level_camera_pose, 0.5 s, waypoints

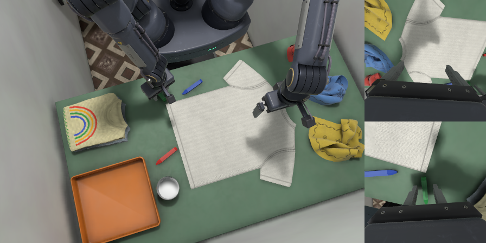R -87 952 356, 0 100 0, -78 0 -62, 40. L 280 790 248, 0 100 0, -96 0 -29, 110. Base. Camera 984, 0 97 25, 100 0 0
R478738339500600500422500438040 L570698312500600500404500471110 B500500500

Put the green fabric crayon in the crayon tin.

R478742339500600500422500438040
